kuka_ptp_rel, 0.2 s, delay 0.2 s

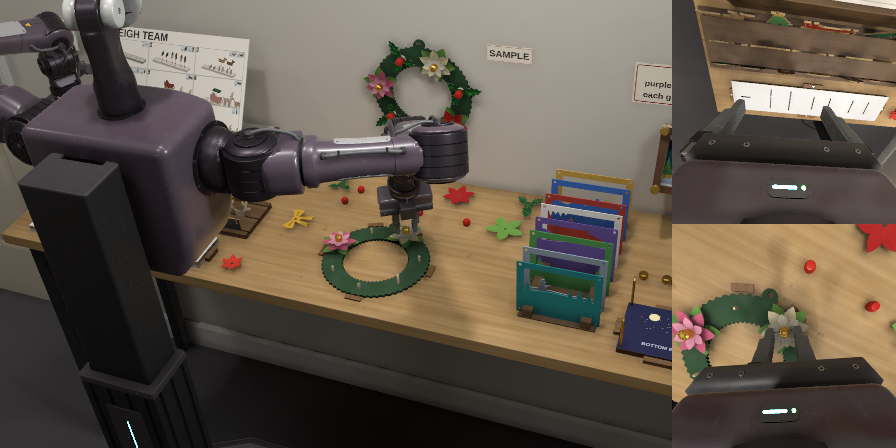R joints 90 70 -116 106 -51 -8 93, 465 -319 44, 21 12 -97, 48 -88 0, 27. L joints -5 115 -3 117 -71 18 120, 373 423 209, 0 0 -100, 0 -100 0, 110. Torso joints 767. Base. Camera -967 -913 1242, 70 38 -60, 39 -91 -11

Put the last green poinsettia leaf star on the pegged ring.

R: PTP_REL {A1 2.47, A2 -1.21, A3 -1.70, A4 -4.41, A5 -2.04, A6 3.05, A7 -0.74}
R: GRIP(67.3)
L: PTP_REL {A1 -0.28, A2 0.00, A3 0.14, A4 -0.07, A5 0.10, A6 -0.06, A7 0.03}
